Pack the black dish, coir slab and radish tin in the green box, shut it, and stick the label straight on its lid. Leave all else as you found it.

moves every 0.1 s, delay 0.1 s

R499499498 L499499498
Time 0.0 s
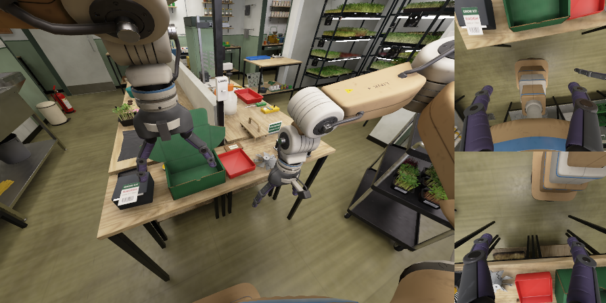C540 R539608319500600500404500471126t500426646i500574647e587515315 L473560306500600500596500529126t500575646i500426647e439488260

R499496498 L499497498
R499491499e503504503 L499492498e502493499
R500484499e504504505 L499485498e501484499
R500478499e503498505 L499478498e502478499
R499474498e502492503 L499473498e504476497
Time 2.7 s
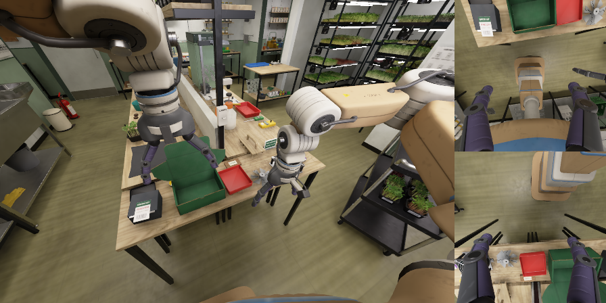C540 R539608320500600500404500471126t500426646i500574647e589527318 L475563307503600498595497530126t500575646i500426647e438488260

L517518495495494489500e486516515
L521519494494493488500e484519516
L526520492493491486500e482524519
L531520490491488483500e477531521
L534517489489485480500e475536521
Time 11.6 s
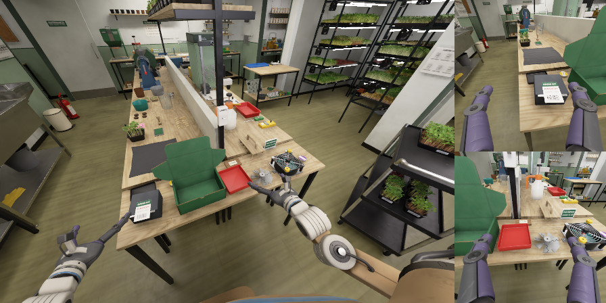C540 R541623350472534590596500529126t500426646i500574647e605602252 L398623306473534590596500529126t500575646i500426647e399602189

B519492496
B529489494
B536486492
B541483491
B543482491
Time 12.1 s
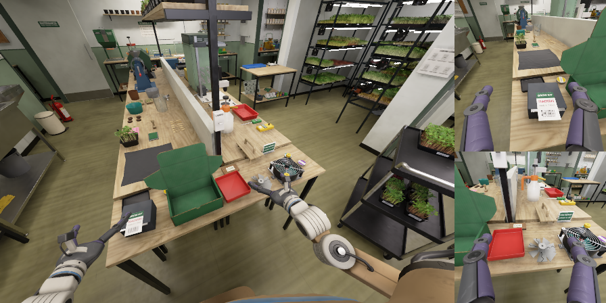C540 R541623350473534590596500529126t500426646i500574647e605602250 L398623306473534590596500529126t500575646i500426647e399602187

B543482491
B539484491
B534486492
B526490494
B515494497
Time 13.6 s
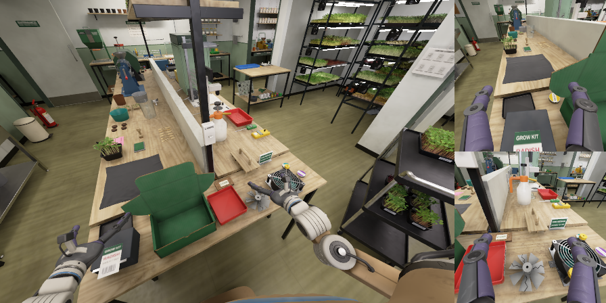C540 R541623350472534590596500529126t500426646i500574647e605602252 L398623306473534590596500529126t500575646i500426647e399602189

Lt500507497i500493497
hold
Lt500506497
hold
hold
hold
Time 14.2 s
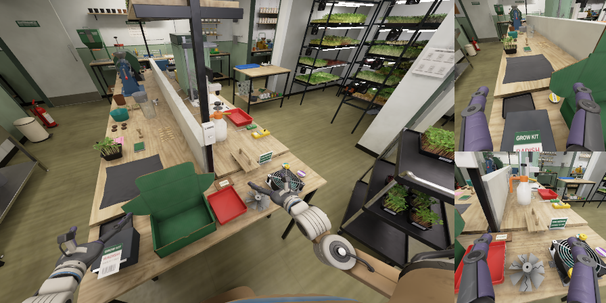C540 R541623350472534590596500529126t500426646i500574647e605602252 L398623306473534590596500529126t500582643i500419644e399602189

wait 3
L499501497497499499500
L497505496493497497500
L494508495488495495500
L493510493485494494500
L492511492484494493500
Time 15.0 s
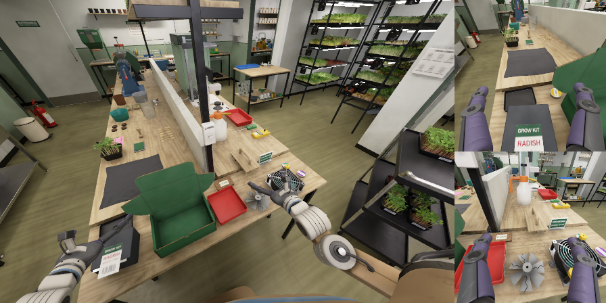C540 R541623350472534590596500529126t500426646i500574647e605602252 L396625305471544585595499533126t500582643i500419644e398602191

L492512493484493493500
L492513495484493493500
L490514499484494493500e525517520
L484520506483494493500e556530535
L483529514483496493500
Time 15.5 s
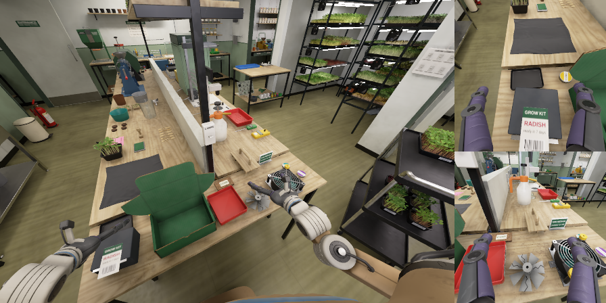C540 R541623350472534590596500529126t500426646i500574647e605602252 L391633302469569565590499544126t500582643i500419644e399604198

L486533525485499493500
L484532533488500494500
L483532533490500495500
L484531529493500496500
L488526519496500498500
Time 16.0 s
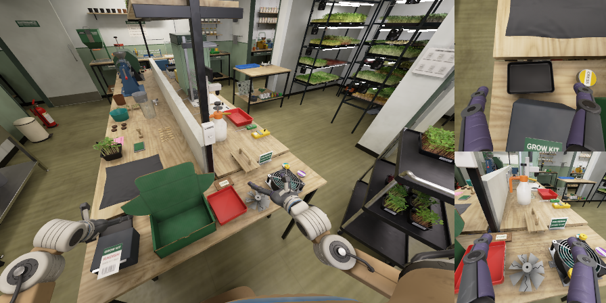C540 R541623349472534590596500529126t500426646i500574647e605602251 L383650314476586545588500548126t500582643i500419644e411608225

L493520509
L496511503
hold
L499499499
hold
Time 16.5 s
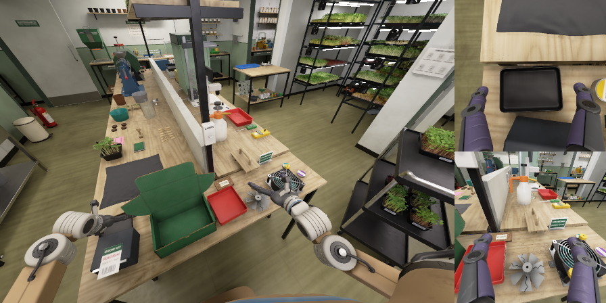C540 R541623349472534590596500529126t500426646i500574647e605602251 L379661321478589540588500548126t500582643i500419644e408605233

hold
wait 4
L500506499t500488504i500512503
L500513499
L500514499
L500512499t500496500i500506500
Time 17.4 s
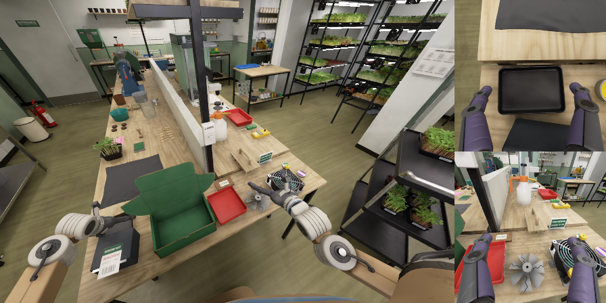C540 R541623349472534590596500529126t500426646i500574647e605602251 L378664321478589540588500548126t500573646i500428646e408605233

L500507499t500498500i500505500
Lt500500501i500504502
L501499498t500496502i500509503
Lt500491503i500515504
Lt500491503
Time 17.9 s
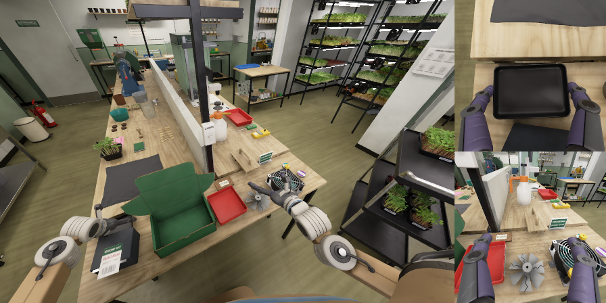C540 R541623349472534590596500529126t500426646i500574647e605602251 L378668321478589540588500548123t500571646i500432647e408605233

Lt500490503i500515503
hold
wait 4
L500490499
L499479500e497499500
L498467501501499501500
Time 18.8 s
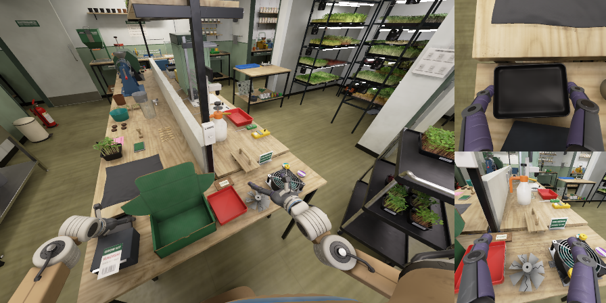C540 R541623349472534590596500529126t500426646i500574647e605602251 L379665321478589540588500548121t500570647i500433647e408605233

L497460500502499501500
L497453499504500502500
L496449498506501503500
L497456494510501505500
L497466489513502507500
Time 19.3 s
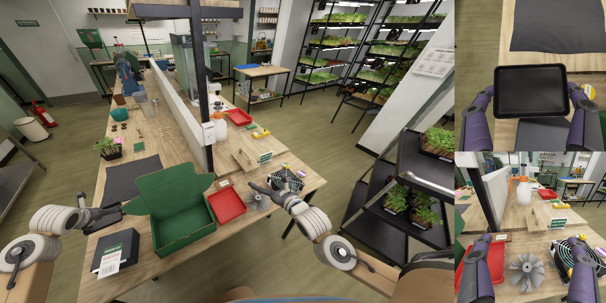C540 R541623349472534590596500529126t500426646i500574647e605602251 L377642321475585547588500548121t500570647i500433647e410606232

L497480486515502508500e490506460
L499493484516503508500e481501449
L500500481516505507500e483498444
L500500478515508506500e490496448
L499499474511512505500e490492453
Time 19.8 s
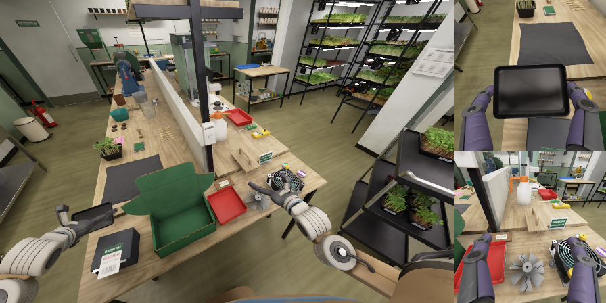C540 R541623349472534590596500529126t500426646i500574647e606602251 L376636314468565569591499542121t500570647i500433647e406608210

L498499471507516503500
L498499470504518501500
L498499471501519500500
L498499472500519500500
L498499474499517500500
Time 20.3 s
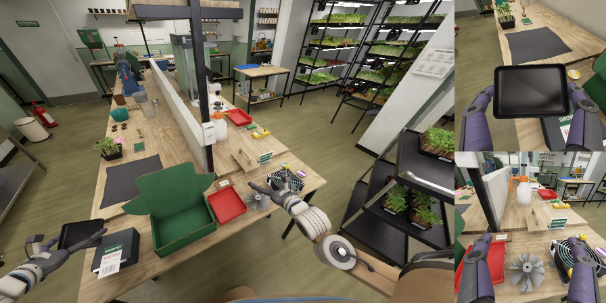C540 R541623350472534590596500529126t500426646i500574647e605602252 L376635300489557581599500513121t500570647i500433647e397601189

L499499479499513500500
L500498485500510500500
L500498492
hold
hold
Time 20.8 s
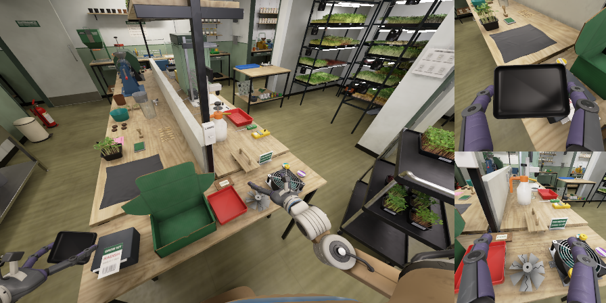C540 R541623350472534590596500529126t500426646i500574647e606602252 L375635292504557582600500495121t500570647i500433647e390592182

hold
hold
hold
L502499499
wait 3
B500498500
B498491500
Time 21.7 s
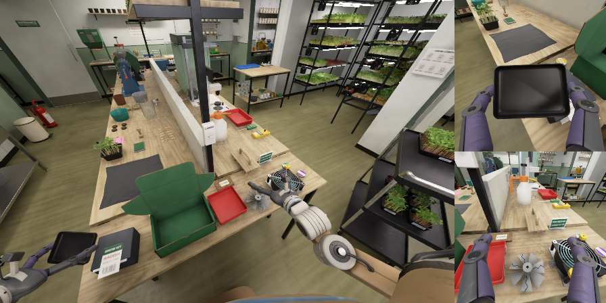C540 R541623350472534590596500529126t500426646i500574647e605602252 L376635292504557582600500495121t500570647i500433647e390592182

B495482500
B493473500
L505496499 B491465500
B489457500
B488451500
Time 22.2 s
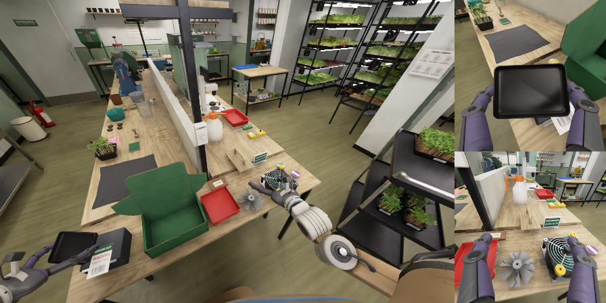C540 R542623350473534590596500529126t500426646i500574647e607601252 L377635292504557582600500495121t500570647i500433647e391593182

B487447500
B485444500
B485443500
B486444500
B486446500
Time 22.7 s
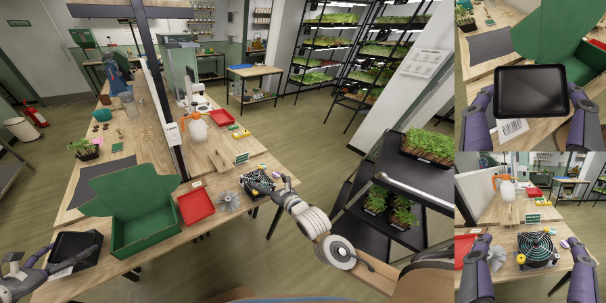C540 R541623350473534590596500529126t500426646i500574647e606602252 L376635292504557582600500495121t500570647i500433647e390592181

B487449500
B489455500
B490462500
B492471500
B495479500
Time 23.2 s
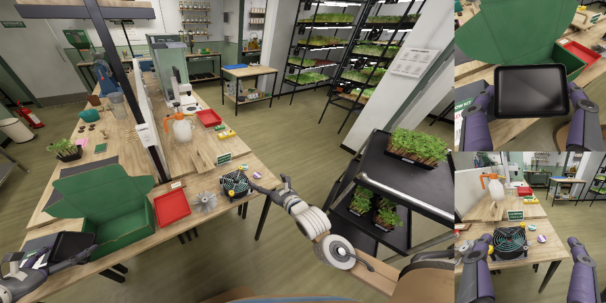C540 R541623350472534590596500529126t500426646i500574647e604602252 L375635291504557582600501495121t500570647i500433647e389592181

B497489500
hold
hold
hold
hold
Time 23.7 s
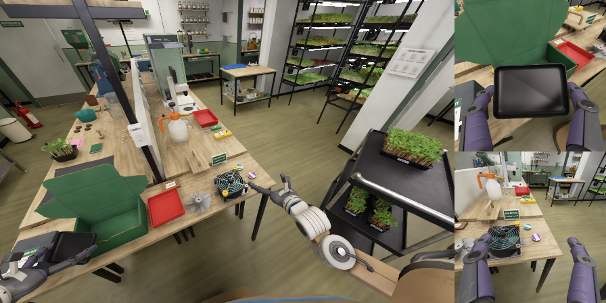C540 R541623350472534590596500529126t500426646i500574647e605602252 L375635292504557582600500495121t500570647i500433647e390592182

hold
L503499505498497500500
L504501512495494499500
L504502518493491498500
L505502520492490498500
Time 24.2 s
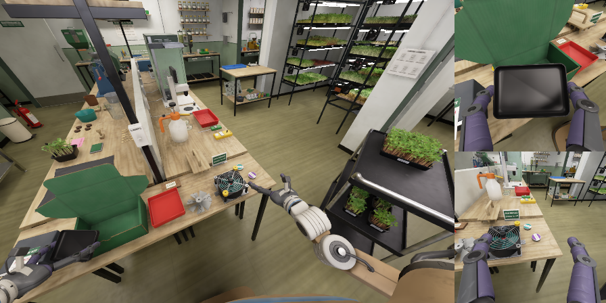C540 R541623350472534590596500529126t500426646i500574647e605602252 L376636293502559581600500498121t500570647i500433647e390594185

L505502521492489499500
L505502520491489499500t500491502i500516503
L505502520491489498500
L505502520492490498500
L505502520492490499500e509508542
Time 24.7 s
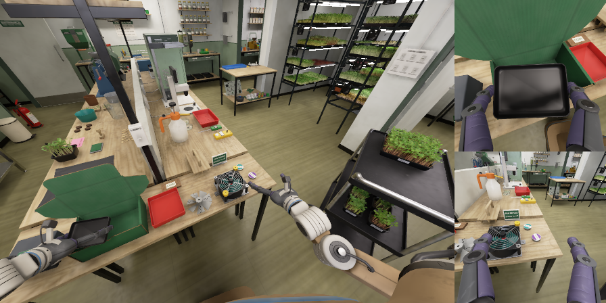C540 R541623350473534590596500529126t500426646i500574647e605602252 L378638305488572568598497520121t500570647i500433647e389599202

L504502521491489499500e517510546
L505502521491489498500e521509546
L505503521492490498500e521505543
L504509519491492498500e517501536
L502515516491493497500e513498530
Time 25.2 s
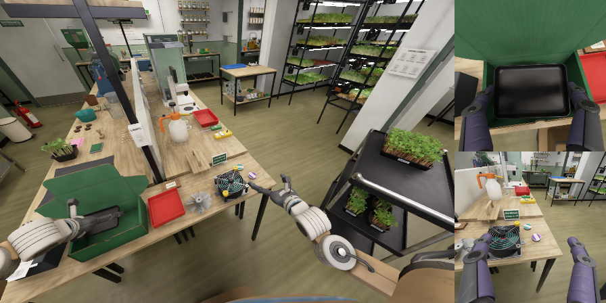C540 R541623349473534590596500529126t500426646i500574647e605602251 L380641316479582553592499539121t500570647i500433647e397603224

L501522510493496497500e507498518
L500528504495499498500e501498508
L498531501497500499500
L497530501
L498526500500500500500
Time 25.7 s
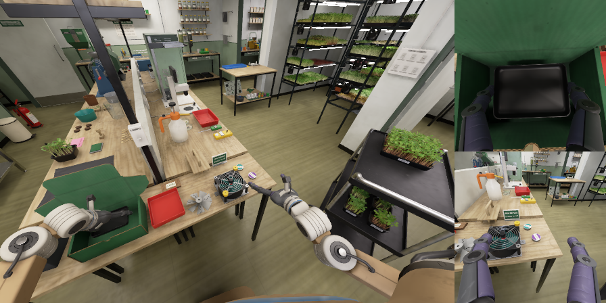C540 R541623349472534590596500529126t500426646i500574647e605602251 L380655322480589541590500544121t500570647i500433647e400602233

L499522499
L499516499
L500513499
L500507499
hold
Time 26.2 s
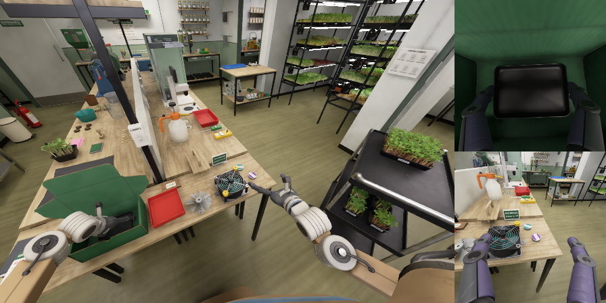C540 R541623349472534590596500529126t500426646i500574647e605602251 L379666322480589541590500544121t500570647i500433647e400601234

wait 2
Lt500495501i500508502
Lt500501500i500500501
Lt500502500i500498500
Lt500504500i500496500
hold
Li500497500
Li500498500
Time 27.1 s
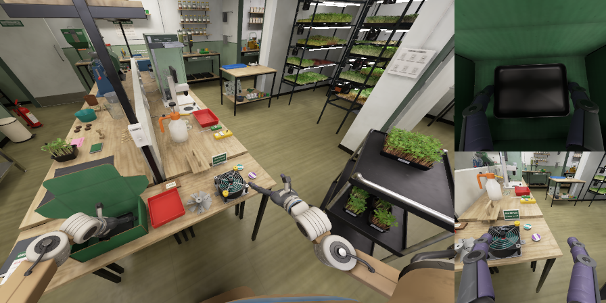C540 R541623349472534590596500529126t500426646i500574647e605602251 L379667322480589541590500544126t500575646i500428647e400601234

hold
L501493498i500499500
L502483496
L504472493502500501500
L506463488504500502500e500506484
L508457484506500503500
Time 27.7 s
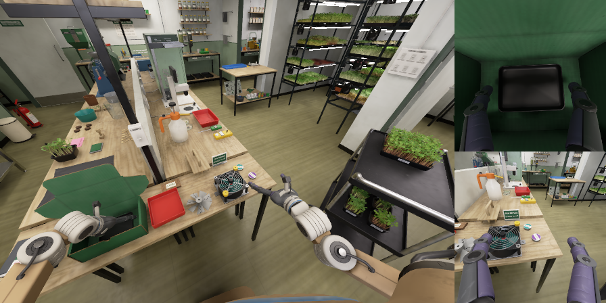C540 R541623349472534590596500529126t500426646i500574647e606602251 L380661321480589542590500544126t500575646i500426647e400602231

L509454482508499504500
L508461482511499506500e508509470
L507471483513499508500
L509479485514499508500
L511485487515500506500
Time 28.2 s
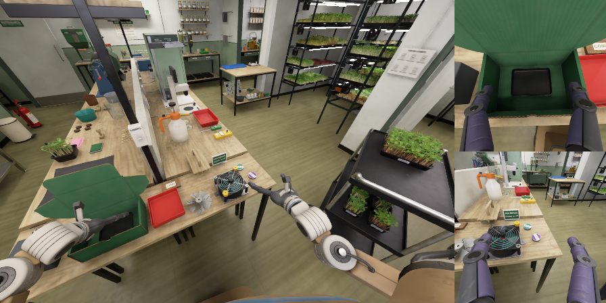C540 R541623349472534590596500529126t500426646i500574647e605602251 L384640313471578556589501545126t500575646i500426647e400606215

L509490488513500505500
L505493489510500504500
L502495492506500503500
hold
L500498498
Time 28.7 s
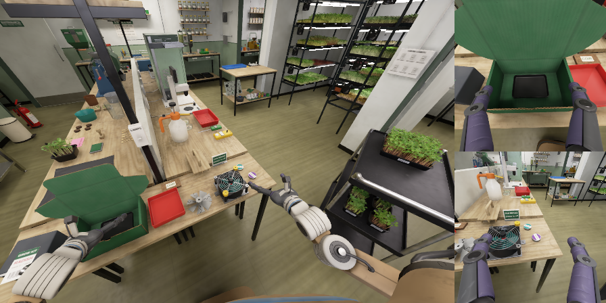C540 R541623350472534590596500529126t500426646i500574647e605602252 L387635308465563570589500546126t500575646i500426647e384595205

hold
hold
B501498500
B505490500
B511479499
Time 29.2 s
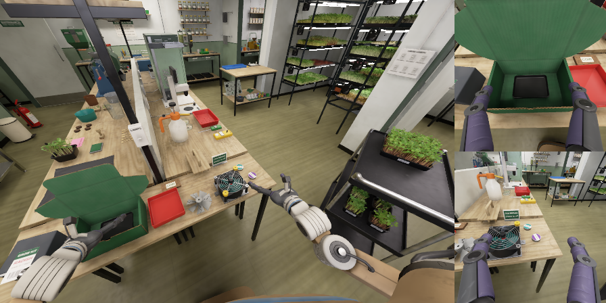C540 R541622350473534590596500529126t500426646i500574647e606602252 L387635308464562570589500546126t500575646i500426647e384595205

L504498502500500501500 B517469499
B523459499
B527452499
B530446499
L500499499 B531444499
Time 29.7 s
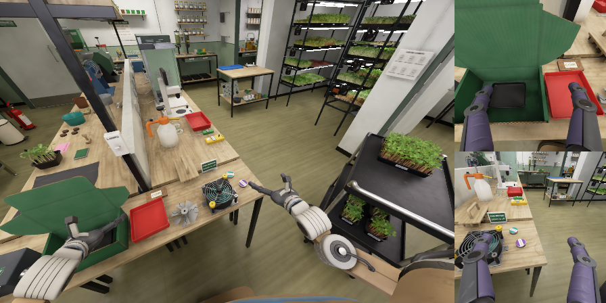C540 R541623350473534590596500529126t500426646i500574647e604602250 L388634308464562570589500546126t500575646i500426647e382595203

B530444499
B528448499
B526453499
B522460499
B516471499
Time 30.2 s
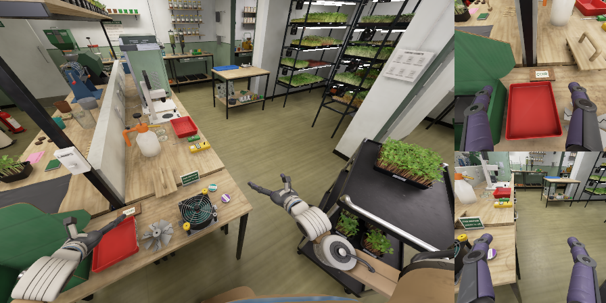C540 R541623349472534590596500529126t500426646i500574647e603602249 L387634307464562570589501546126t500575646i500426647e382595202

B510481499
hold
hold
hold
hold
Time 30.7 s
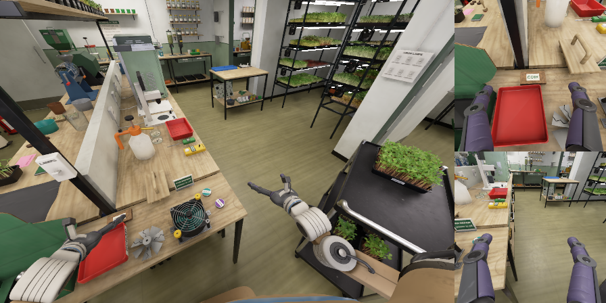C540 R540622349472534590596500529126t500426646i500574647e605602251 L387634307464562570589500546126t500575646i500426647e383595203

hold
hold
hold
hold
hold
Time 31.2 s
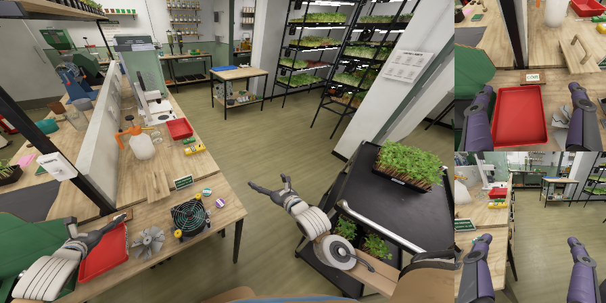C540 R541623349472534590596500529126t500426646i500574647e605602251 L387634308464562570589500546126t500575646i500426647e384595205

hold
L498507505498498499500t500496500i500503500
L496517512495495497500t500496501i500506502
L493525520492494495500t500497500i500503500
L491527526490495494500t500498501i500504501
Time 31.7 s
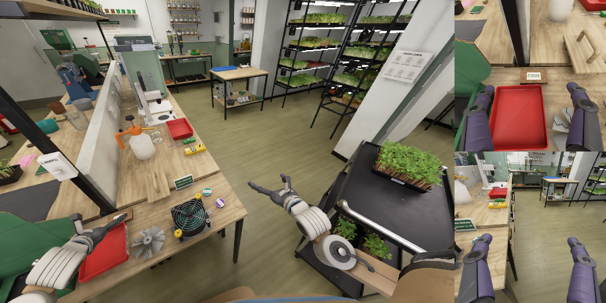C540 R541623350473534590596500529126t500426646i500574647e605602252 L386640311463566565587500550125t500571647i500430647e387597208

L488525531488499493500t500499499i500500499
L487522533488503493500t500498501i500503501
L488523531491506494500t500501499i500498499
L489525526495506496500t500501499
L491523517497503498500t500501499i500498499
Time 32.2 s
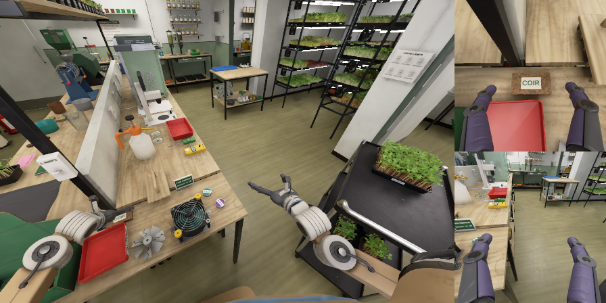C540 R541623349472534590596500529126t500426646i500574647e605602251 L379655328472581552588500548122t500570647i500431647e400603228

L494519509499501500500
L497510503
hold
hold
hold
hold
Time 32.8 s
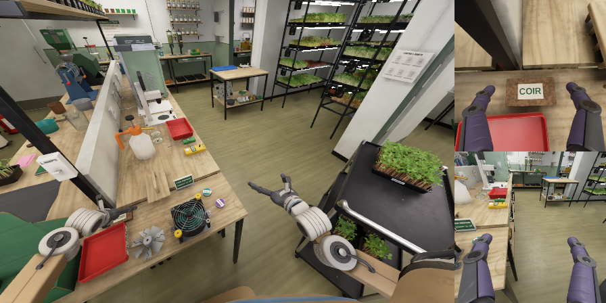C540 R541623349472534590596500529126t500426646i500574647e605602251 L377662332473582551589500546124t500571646i500430647e401601236

hold
L500506499t500494500i500505500
L500513499e499497505
L500514499t500495500
L499512499t500497500i500504500
L501507499i500504500
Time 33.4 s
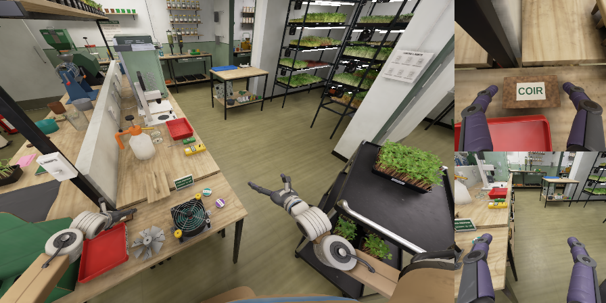C540 R541623349472534590596500529126t500426646i500574647e605602251 L377667332473582551589500546113t500565646i500435647e401600237

Lt500498500i500504500
Lt500497500i500505500
L500500498t500496500i500505500
Li500506500
Lt500496500i500506500
Li500507500
Lt500497500i500507500
Lt500502500i500507501
Li500508501
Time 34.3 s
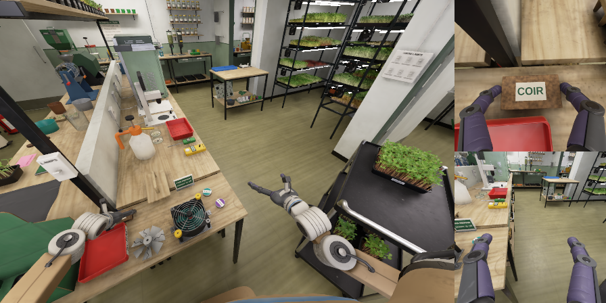C540 R541623349472534590596500529126t500426646i500574647e605602251 L377668332473582551589500546099t500559646i500443646e401600238

hold
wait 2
L502489498i500507500
L503477496
L505466489503500501500t500494501i500503501
L509460481507501503500t500489501i500507501
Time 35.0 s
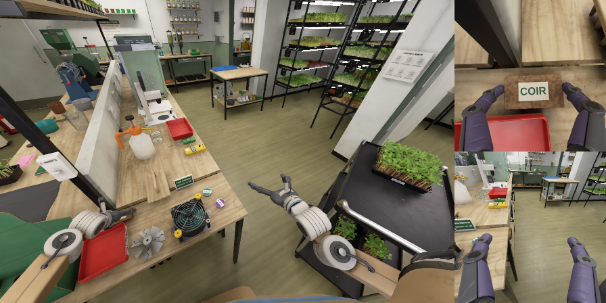C540 R541623349472534590596500529126t500426646i500574647e605602251 L377664331473582551589500546098t500563646i500449646e400601236

L512456473509500505500t500485502i500513501e489506458
L514456470510500505500t500488501i500516500e486501457
L514458467509501505500i500517500e485497458
L513461464508503504500e484493457
L504474460504507501500e490493456
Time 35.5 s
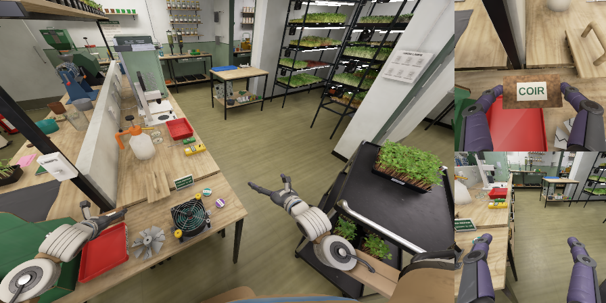C540 R541623349472534590596500529126t500426646i500574647e605602251 L383642318468571563589500545095t500558646i500447646e395603214

L494487456499510499500e493492458
L490498461496510499500
L491503472495508499500
L495503485497505499500
hold
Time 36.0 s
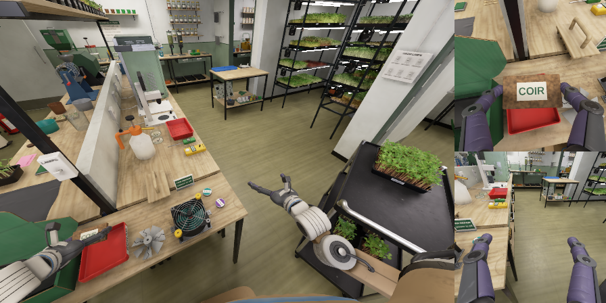C540 R541623350472534590596500529126t500426646i500574647e605602252 L382635300477571567595501532095t500558646i500447646e389597196

hold
L501498499
hold
B497505504
B491514511
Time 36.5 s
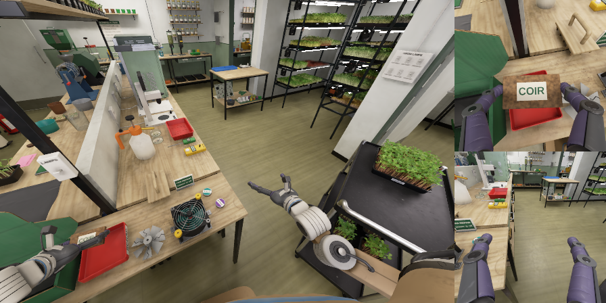C540 R541623350472534590596500529126t500426646i500574647e605602252 L382636298479572566595500530095t500558646i500447646e388596195

B485524518
L497499495500500499500 B480532524
B475538528
L499499499 B473541531
B474540531
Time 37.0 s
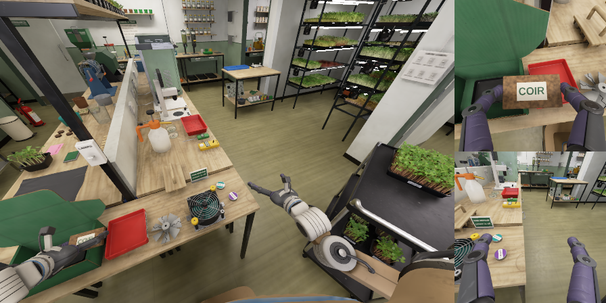C540 R541623349472534590596500529126t500426646i500574647e605602250 L381636297479572566595500530095t500558646i500447646e388596194

B475538529
B478533525
B484525519
B489517513
B495508506
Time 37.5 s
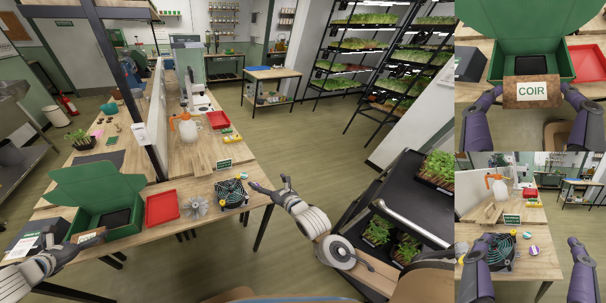C540 R541622350473534590596500529126t500426646i500574647e606602253 L382636299479572566595500530095t500558646i500447646e389597196

hold
hold
hold
hold
hold
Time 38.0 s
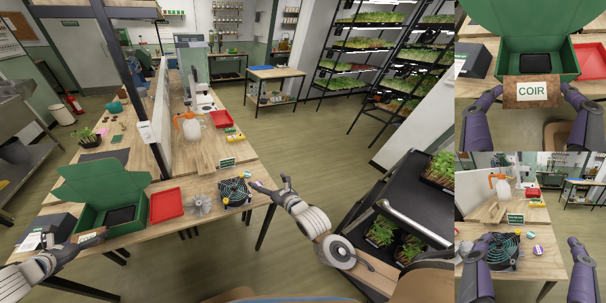C540 R541623350472534590596500529126t500426646i500574647e605602251 L382636298479572566595500530095t500558646i500447646e388596195

hold
hold
hold
L499500510
L497502521499500500500
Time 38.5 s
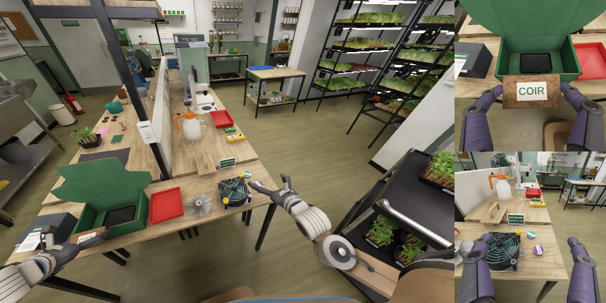C540 R541623350472534590596500529126t500426646i500574647e605602252 L382636299479572566595500530095t500558646i500447646e388596195

L496504530498500499500
L495504535498500499500e510511540
L495504536498500500500e512509540
L496505535498500500500e507502538
L495505536498500499500e503497538
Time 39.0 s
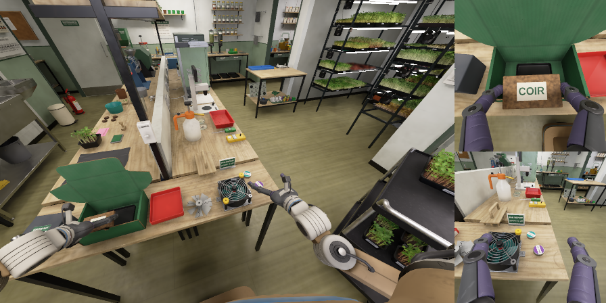C540 R541623349473534590596500529126t500426646i500574647e605602251 L379639316480575563595500530095t500558646i500447646e391600213

L495506535498500499500e502494538
L496512528496500499500
L496519520495500499500
L497524512495500499500
L499527505496500499500
